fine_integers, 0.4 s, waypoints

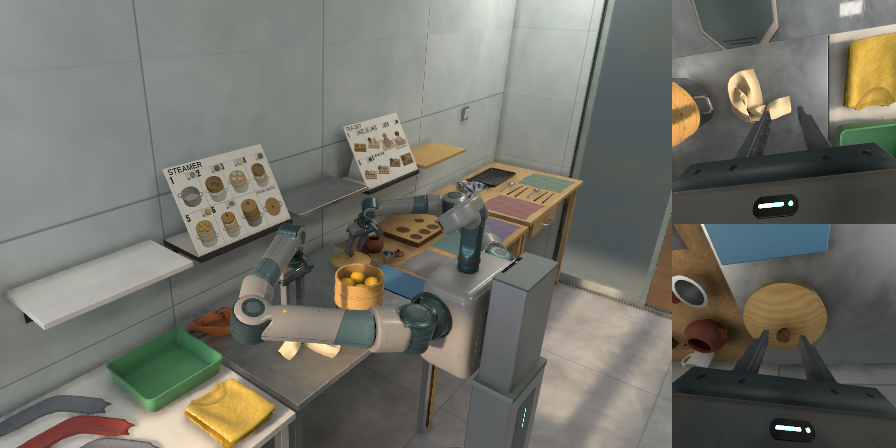R 782 -357 84, 41 -9 -91, 22 98 0, 56. L 500 278 198, -1 0 -100, -4 100 0, 50. Base. Camera -549 1257 1126, 61 -68 -40, -74 -67 1
78230,-35686,8390,2997,26918,-640,5558,49997,27762,19770,702,-31356,-1,4980,0,0,0

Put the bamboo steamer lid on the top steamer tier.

79532,-35872,5750,2997,26898,-633,5558,50013,27749,19768,703,-31355,1,4980,1,-13,-2
